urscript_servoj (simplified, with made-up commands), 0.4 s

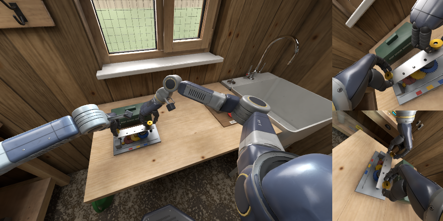R joints 38 82 -81 84 104 -69 -40, 504 -70 88, -1 0 -100, 15 99 0, 24, tips 14 28 124, 24 67 125, 6 67 125, -10 42 56, -22 42 51. L joints 36 88 -88 107 53 -79 72, 506 93 88, 0 0 -100, -100 3 0, 24, tips 13 -25 124, 24 -63 125, 6 -65 125, -10 -43 56, -22 -42 51. Torso joints 516. Base. Head -18 43. Camera 112 -26 542, 69 -23 -69, -31 -95 0
right: servoj([0.6562, 1.4299, -1.4100, 1.4581, 1.8110, -1.2013, -0.6900])
right: rq_move(191)
right: set_thumb([0.014, 0.028, 0.124])
right: set_index([0.024, 0.067, 0.125])
right: set_middle([0.006, 0.067, 0.125])
right: set_ring([-0.010, 0.042, 0.056])
right: set_little([-0.022, 0.042, 0.051])
left: servoj([0.6251, 1.5317, -1.5441, 1.8684, 0.9257, -1.3866, 1.2600])
left: rq_move(191)
left: set_thumb([0.013, -0.025, 0.124])
left: set_index([0.024, -0.063, 0.125])
left: set_middle([0.006, -0.065, 0.125])
left: set_ring([-0.010, -0.043, 0.056])
left: set_little([-0.022, -0.042, 0.051])
set_torso([0.516])
set_base([0.000, 0.000, 0.0000])
set_head([-0.3178, 0.7589])

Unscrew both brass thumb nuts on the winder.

right: servoj([0.7340, 1.5407, -1.5667, 1.7607, 1.3338, -0.9584, 0.3404])
right: rq_move(161)
right: set_thumb([0.015, 0.022, 0.125])
right: set_index([0.024, 0.071, 0.125])
right: set_middle([0.006, 0.073, 0.125])
right: set_ring([-0.010, 0.039, 0.062])
right: set_little([-0.021, 0.039, 0.057])
left: servoj([0.7938, 1.5061, -1.5392, 1.7711, 1.3204, -0.9974, 0.3313])
left: rq_move(161)
left: set_thumb([0.015, -0.021, 0.124])
left: set_index([0.024, -0.071, 0.125])
left: set_middle([0.006, -0.072, 0.125])
left: set_ring([-0.010, -0.039, 0.061])
left: set_little([-0.021, -0.040, 0.057])
set_torso([0.523])
set_base([0.000, 0.000, 0.0006])
